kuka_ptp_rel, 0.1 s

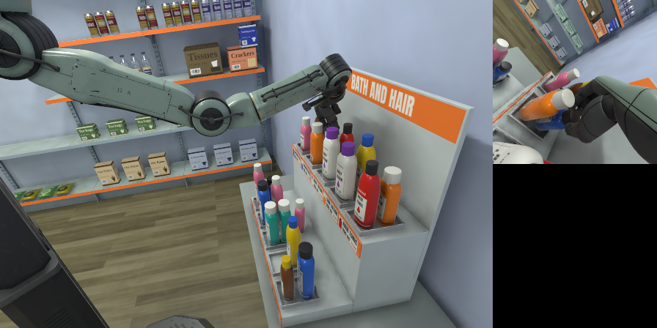R joints 36 54 51 36 -83 -91, 764 -355 369, 28 -22 -94, 64 77 1, 25, tips 19 33 148, 31 79 150, 8 76 150, -13 52 68. Torso joints 840. Base. Camera -33 -722 748, 60 62 -50, 66 -74 -12

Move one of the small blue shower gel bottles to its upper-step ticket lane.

PTP_REL {A1 0.01, A2 -0.06, A3 0.11, A4 0.00, A5 -0.04, A6 0.02}
GRIP(10.6)
SET_thumb({thumb_x -0.9, thumb_y -6.1, thumb_z 2.9})
SET_index({index_x 0.4, index_y 4.8, index_z 2.1})
SET_middle({middle_x 0.4, middle_y 3.6, middle_z 1.8})
